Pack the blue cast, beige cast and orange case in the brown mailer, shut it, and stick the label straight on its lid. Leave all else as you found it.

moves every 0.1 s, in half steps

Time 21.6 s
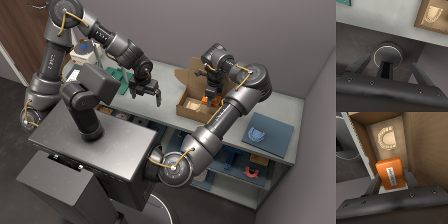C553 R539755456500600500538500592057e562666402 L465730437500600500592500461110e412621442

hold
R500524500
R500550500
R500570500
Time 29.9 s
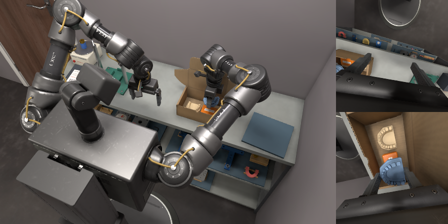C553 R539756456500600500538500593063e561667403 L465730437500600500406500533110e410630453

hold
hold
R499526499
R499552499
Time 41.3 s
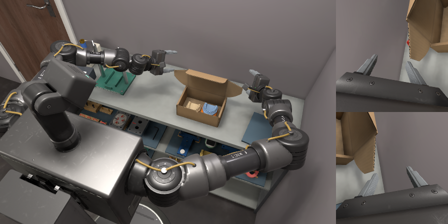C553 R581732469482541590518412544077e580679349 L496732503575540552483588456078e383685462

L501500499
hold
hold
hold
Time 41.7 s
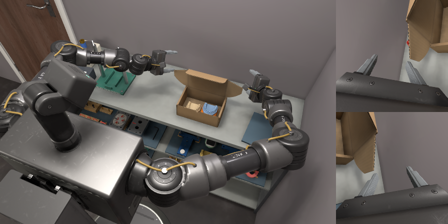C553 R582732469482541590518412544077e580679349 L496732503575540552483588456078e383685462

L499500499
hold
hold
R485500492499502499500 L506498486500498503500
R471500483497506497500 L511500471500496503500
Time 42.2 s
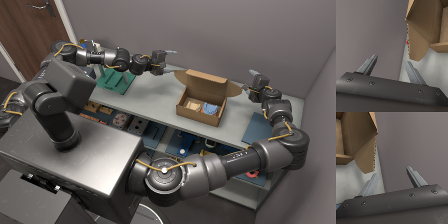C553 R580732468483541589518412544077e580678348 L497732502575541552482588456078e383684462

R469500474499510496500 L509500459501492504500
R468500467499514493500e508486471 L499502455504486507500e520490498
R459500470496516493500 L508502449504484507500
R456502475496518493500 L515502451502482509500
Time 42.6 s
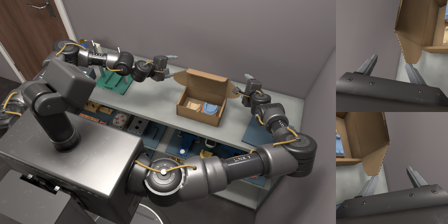C553 R575732462493543590517412544077e582675342 L497732494568543559481588457078e387683461

R456504481496520493500 L519504456502480509500
R455504487496520493500 L522504459504478507500
R455502492498520491500 L525502462504478507500
R453502496498518491500 L529500466502480509500
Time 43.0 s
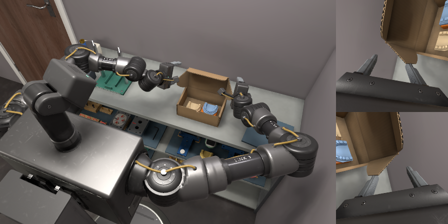C553 R565733457512546588517412544077e582675342 L501732483554546570482588457078e400687457

R459500502495510494500 L528500474500488508500
R464502508490500498500 L529502482495498510500
R472502514486488502500 L526504490488512508500
R479506516483478508500 L521506497480522505500
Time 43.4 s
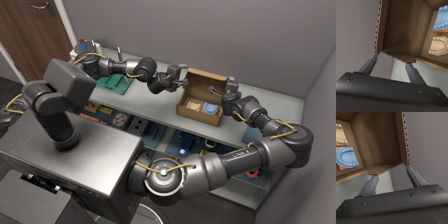C553 R557733459513552584516415550077e580673348 L507733479550552569476585453078e409691453

R489506515478478512500e493470520 L514506504476526503500e480480513
R494508511474480513500 L510506505473526503500e480480513
R497506508474482513500 L508506506472524501500
R498508507474482513500 L507508505472524501500
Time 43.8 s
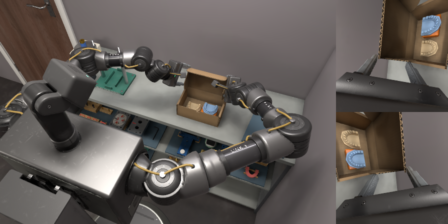C553 R556734461496566575514426566078e578667353 L510734480559565547464574443079e405687455

R497510508474482513500 L508508503472524501500
R497512508475480512500 L508510503472524501500
R493514507480476510500 L508512500477528502500
R488518505483470508500 L510516496483532502500
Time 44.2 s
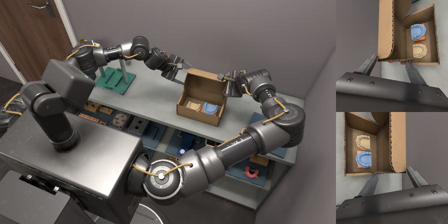C553 R556735463479576561509439579079e575664360 L511735481566572523452563438079e405685456

R487524504483464508500 L512518492484534501500
R486528502485466508490 L512522489489534499490
R488524492503476500500 L504520486503524494500
R488518475522486494500 L491516476519514485500
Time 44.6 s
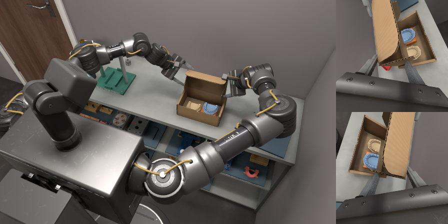C553 R554738463464579550494445583074e573665365 L513738480569572504441560446074e405686455

R486518464532492490500 L485518465528508483500
R488520465533496489500e534530431 L485516465531504483500
R490522474533498489500e526532439 L489520473531502483500
R491524478535500488500e520538441 L491524478533500483500
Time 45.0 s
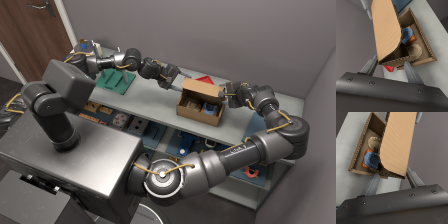C553 R551742456467567566484427566069e579671351 L509742472579560515448578466070e392697457

R492528480535502488500e515542446 L492526480533500486500
R492526480535502488500 L492526480533500486500
R495522483527502489500 L494524484527498489500
R496516487522502491500 L495518488519498491500
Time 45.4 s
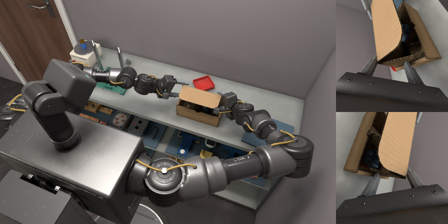C553 R549747452472554580478416549069e581680342 L508747468584548527455588484070e386707455

R497508494514500495500 L497508494512500495500
L499504499
L501502501501500499500
hold
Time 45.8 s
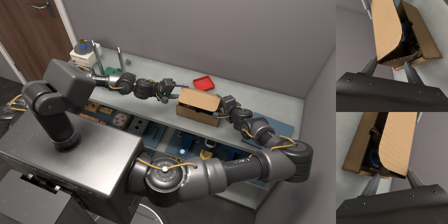C553 R549749451474548584475413542069e581682341 L507748467585543531458590490070e385709454

hold
hold
R507486493493504504505 L497506497500500500513
R515474489485506508500 L496510498
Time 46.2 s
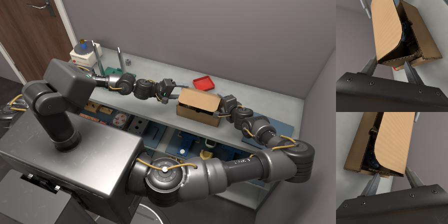C553 R550747450475551582477414546071e582681340 L507749467585543531458590490070e384710454

R510472491478510509500 L496508498
R502480493471512513500 Le499496501
R499486496468512513500
R500488494467512514500
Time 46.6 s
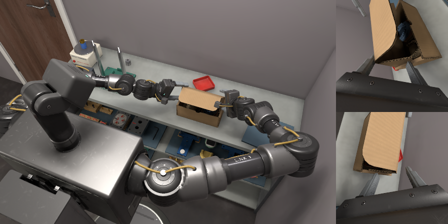C553 R550743448476565572490424564074e582674341 L507749467585543531458590490082e384709454

R499486493467514514500
R499486493468514513500
R496486493468512513500e488462535
R495486494467512514500e487460536
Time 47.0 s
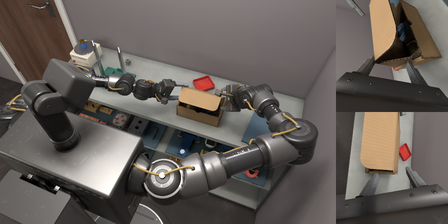C553 R550739446475578558504442581074e580666347 L507749467585543531458590490082e384709454

R493486495467512514500
R493486495467512514500
R489484497467512514500
R486488496468512513500
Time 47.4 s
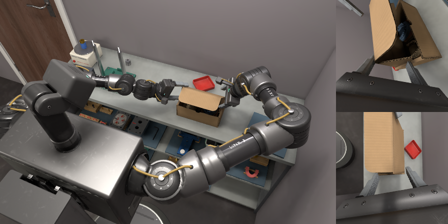C553 R548736445470587540518464592074e576660356 L507749467585543531458590490082e384710455

R480490499468512513500
R473490503468512513500
R454494512470514514500
R437500520468514515500
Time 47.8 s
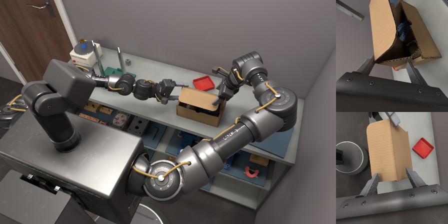C553 R540734446464591522530489595074e570657368 L507749467585543531458590490082e384710455

R427506523467512514500
R422508525470510511500e443500577
R425516525483508508500e458510555
R435526521499506501500e480520526
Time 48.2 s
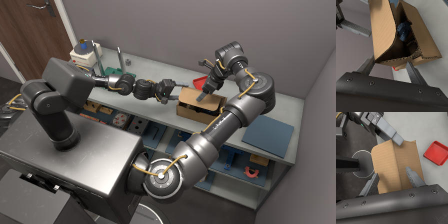C553 R523737452458590509537508593074e559658383 L507749467585542531458590490082e384709454

R455532513512504495500e501522501
R475528512522502491500
R491526508530500489500
R498524507535500487500
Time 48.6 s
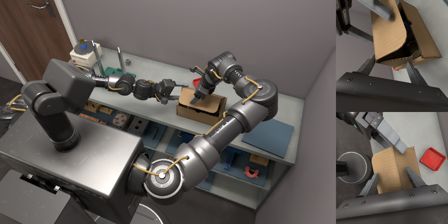C553 R518743454465590526538489592074e562662381 L507749467585543531458590490082e384709454

R505528512529500490500
R508532517522500491500
R510534523512500495500
R512536525
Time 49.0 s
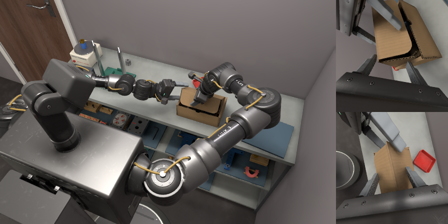C553 R520750458470588537537475589074e565668378 L507749467585542531458590491082e384709454

R515534522497500503500
R513534518493500504500
R510528505490500504500
R503522492487500504500
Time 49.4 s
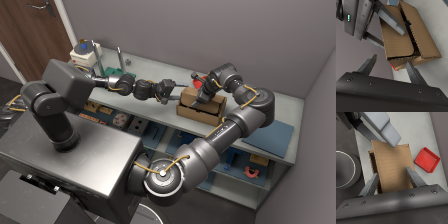C553 R522754460467589533537480591075e562672381 L507749467585542531458590490082e384710454

R502512490490500504500
hold
hold
R497512484489498502510 L478486506
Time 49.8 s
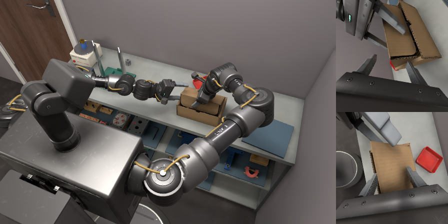C553 R522755460466589531537483591075e562672382 L506749467585543531458590490082e384710454

R494514476480498505526 L451470512500500500460
R491514473474498507500 L424470518499498499460
R490516477473498509500 L406488518497496497460
R492522483477500507500 L397502518496494496460e397498499
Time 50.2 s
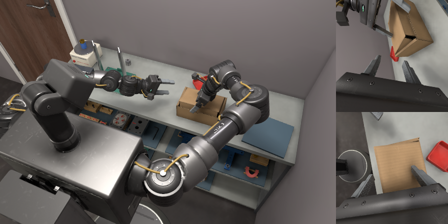C553 R520757455461591516536499593102e559672385 L489744470585542532460591488053e369707457

R494522487483500508500 L394508518495494494500e396498492
R496514490 L396510516495494494500e396502484
L393510516497492494500e398502477
L396510516497492494500
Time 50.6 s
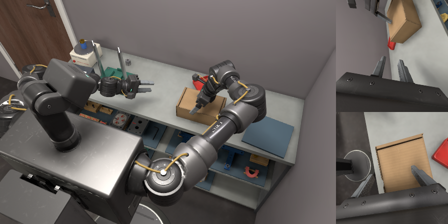C553 R520759454459590512536504593102e557673387 L465746474585539536464592483034e346707454

R499504496 L396512516495494494500
R500504497496500501500 L394510518495494494500
L394510518497492494500
L396512516497492494500
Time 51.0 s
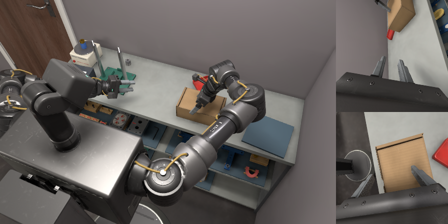C553 R520759454459590512536504593101e557673387 L442749478584537539469593479034e325705446

L397514518496494496500e421476458
L397512518496494496500e428470460
L394514518496492496500
L396516516496492493500
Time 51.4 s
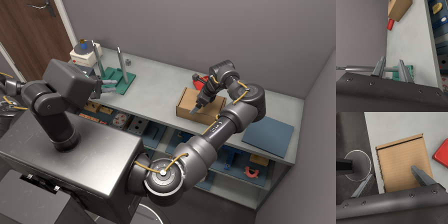C553 R520759454459590512536504593101e557673387 L419751482583535543474593474034e308700436

L396518516496492493500
L396518516496494496500
L394518518496494496500
L396518519497492494500
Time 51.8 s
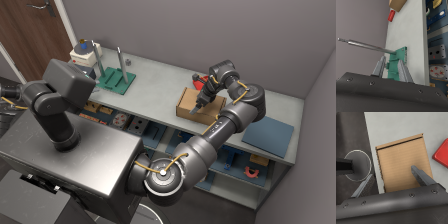C553 R520759454459590512536504593101e557673387 L395755485583533546479593470034e297695426

L397520518496492496500
L397520518495492494500
L396518516496492493500
L396518516496492496500
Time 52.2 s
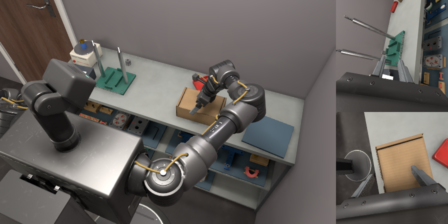C553 R520759454459590512536504593101e557673387 L372759489581531550485593466034e291691419

L403518515496494496500
L420514513497494497500
L441510510497496497500
L470506506
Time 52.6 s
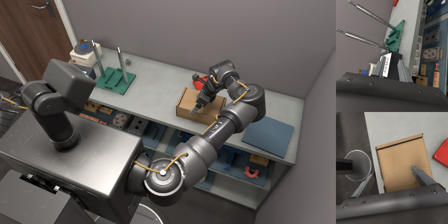C553 R520759454459590512536504593101e557673387 L356762491580530552489593464034e289691416

L489504502
L499500501
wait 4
L501500501
hold
L501500501
L501500501
hold
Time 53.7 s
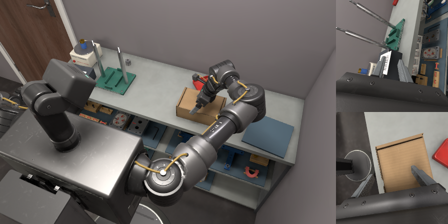C553 R520759454459590512536504593101e557673387 L356762492580530552489593464034e289691416

hold
L508500520500498500500e509506513
L512500540e516512521
L513500545e517514522
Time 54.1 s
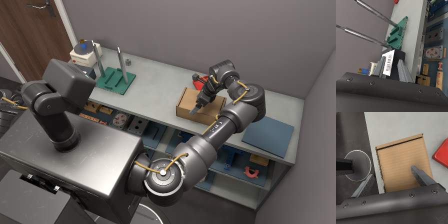C553 R520759454459590512536504593101e556673387 L358762497580530552489593464034e291692419

L511502536e516510521
L508500520e509508510
Le503502503
hold
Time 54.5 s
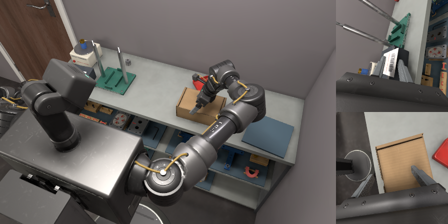C553 R520759454459590512536504593102e557673387 L359762501580530552489593464034e293694421

L500500500500500500466
hold
hold
hold
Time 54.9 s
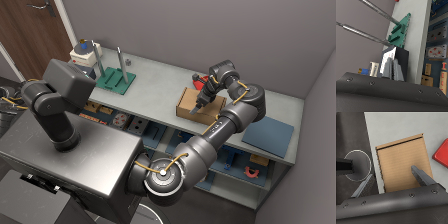C553 R520759454459590512536504593102e557673387 L359762501580529552490593464002e293694421

hold
hold
R500500497497500500460 L500504497
R506478500497500500460 L499486493
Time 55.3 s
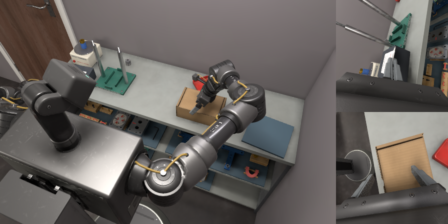C553 R520759454459590511536505593101e557673387 L359761501580529552490593464000e293694421

R518452505499500501460 L498464486
R549448518504500504500 L494434473
R578462526508500509460 L500418467
R593474534509500510460 L537436466503502500500
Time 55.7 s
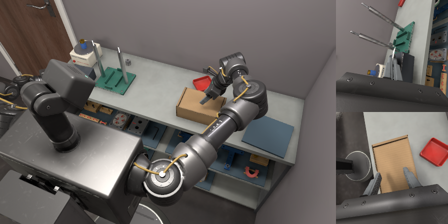C553 R532749458455588515536503593053e557669387 L359747496580529553489593464000e287684416

R592482538508500509460 L577466465504502499500
R575488535507500507460e469504531 L598486471506502497500
R554490524504500504468e472504526 L602498472506502497500
R531492513504502502500e485508513 L606498471506502497500
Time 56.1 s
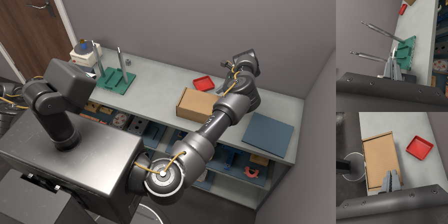C553 R547747464450585518536501593000e551669393 L380745489581526553490594468000e288685417

Re497506503 L606498471504502499500
R501502499500500500500 L608500470504502499500
L606502471506502497500
L606502471506502497500
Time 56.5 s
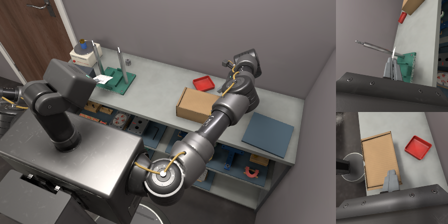C553 R548747464450585519536500593000e550670393 L404745483582523553491596472000e296694425

L605498472506502497500e555550542
L606498471506502497500
L609500471506502497500
L609502471504502499500
